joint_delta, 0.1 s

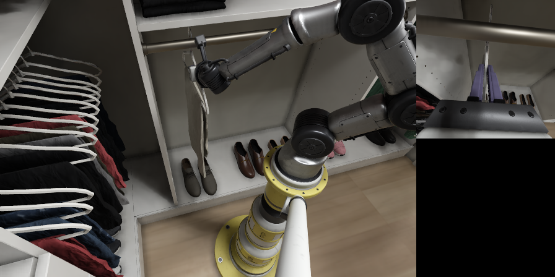R joints -8 -43 81 94 -95 47 -54, 397 -120 1012, 64 -65 -41, -71 -71 0, 9. Camera 39 432 1404, 33 -58 -75, -87 -49 0

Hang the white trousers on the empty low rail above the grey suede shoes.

R478488471522527518477492
